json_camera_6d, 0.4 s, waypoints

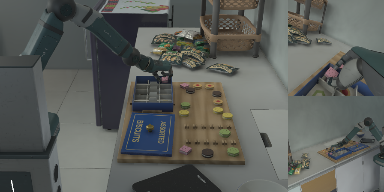R 91 -79 1797, 18 59 79, 96 -27 -1, 13, tips 15 27 124, 15 66 125, 7 44 70. Base. Camera 783, -1 -90 -44
{"arm": {"position": [0.091, -0.079, 1.797], "rotation": [-0.211, -0.763, 0.612, 0.962, -0.274, -0.010], "gripper": 0.013, "thumb": [0.015, 0.027, 0.124], "index": [0.015, 0.066, 0.125], "middle": [0.007, 0.044, 0.070]}, "base": [0.000, 0.000, 0.000]}

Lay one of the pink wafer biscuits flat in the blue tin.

{"arm": {"position": [0.091, -0.079, 1.797], "rotation": [-0.210, -0.762, 0.613, 0.962, -0.274, -0.012], "gripper": 0.018, "thumb": [0.015, 0.023, 0.124], "index": [0.015, 0.070, 0.126], "middle": [0.007, 0.044, 0.070]}, "base": [0.000, 0.000, 0.000]}
